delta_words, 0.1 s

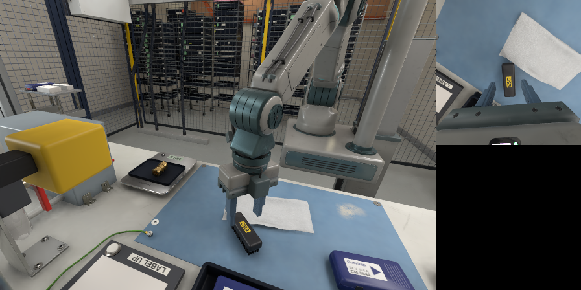R 64 312 324, 0 100 0, 91 0 42, 55. Camera 379, 1 42 91, 100 -2 0

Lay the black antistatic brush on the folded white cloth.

R right 2 down 6 near 4 cw 3
